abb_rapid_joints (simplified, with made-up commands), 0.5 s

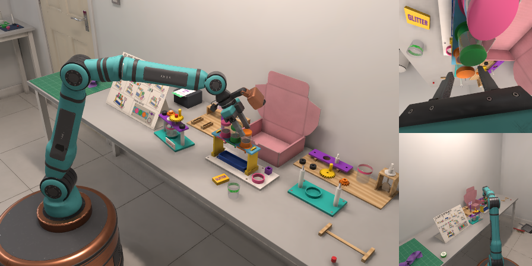R joints 49 13 84 -13 50 24, 592 -672 998, 22 -53 -82, 92 39 0, 56. Base. Camera -530 -1573 1838, 60 62 -51, 72 -69 0
MoveAbsJ [49.1,13.3,83.8,-13.1,49.8,23.6], v10, fine, tool0;
g_MoveTo 55.9;
Set_base [0.0,0.0,0.0];

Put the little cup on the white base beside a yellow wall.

MoveAbsJ [51.8,16.7,73.9,-13.6,67.3,33.8], v150, fine, tool0;
Set_base [0.0,-0.1,0.0];
